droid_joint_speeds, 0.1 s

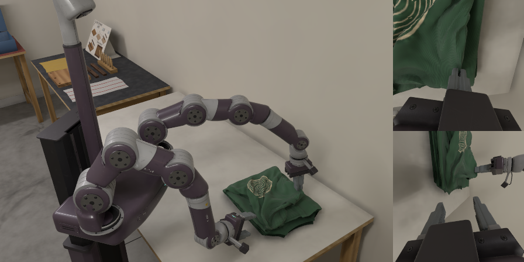R joints -24 37 70 66 -43 -60 -85, 432 118 153, 40 82 -42, 18 38 91, 60. L joints 24 72 12 47 0 46 100, 567 420 121, 6 3 -100, 82 56 6, 4. Torso joints 839. Base. Camera 664 -891 1137, -32 80 -50, 94 34 -6

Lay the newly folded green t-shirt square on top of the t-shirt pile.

[0.00, 0.00, 0.00, 0.00, 0.00, 0.00, 0.00, 0.36, -0.05, -0.28, 0.14, 0.21, -0.02, -0.33, 0.26, 0.98, 0.000, 0.000, 0.000, 0.00]
